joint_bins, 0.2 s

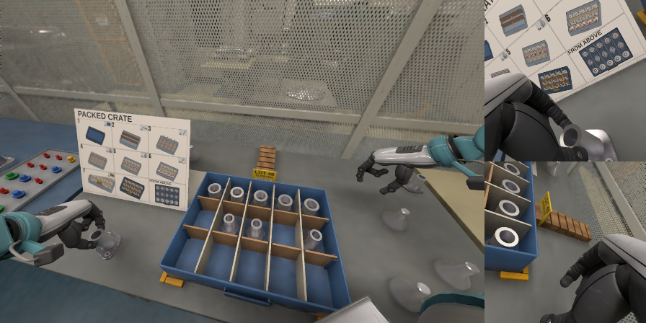R joints 92 119 -81 127 106 -56 -19, 319 -453 1016, 0 0 -100, 92 40 0, 25, tips 15 19 124, 15 75 126, 6 44 74. L joints 96 72 -92 139 53 -70 65, 426 244 972, 0 0 -100, -99 15 0, 13, tips 15 -26 124, 16 -63 125, 6 -44 68. Torso joints 288. Base. Head -18 41. Camera 155 -26 1350, 71 -24 -66, -31 -95 0

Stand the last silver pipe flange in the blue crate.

128 128 124 96 135 126 111 68 128 128 128 128 128 128 128 128 128 155 117 131 126 159 119 119 0 128 128 128 128 128 128 128 128 126 128 128 128 128 128 128
